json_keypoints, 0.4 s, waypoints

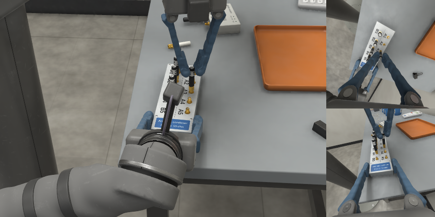R 404 -22 24, -28 86 -42, 95 31 0, 69. L 396 74 82, 0 0 -100, 82 57 0, 8. Camera 694 -627 604, -35 69 -63, 90 45 -1
{"right": {"points": [437.6, -125.2, 74.4, 361.5, -35.6, 23.9, 446.0, -8.0, 23.7]}, "left": {"points": [396.7, 74.1, 202.0, 408.0, 82.1, 82.0, 384.7, 66.1, 82.0]}}

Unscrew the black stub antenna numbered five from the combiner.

{"right": {"points": [437.6, -125.3, 74.5, 366.2, -34.2, 23.7, 441.3, -9.6, 23.7]}, "left": {"points": [396.6, 74.4, 202.6, 395.3, 84.2, 82.6, 397.5, 64.2, 82.6]}}
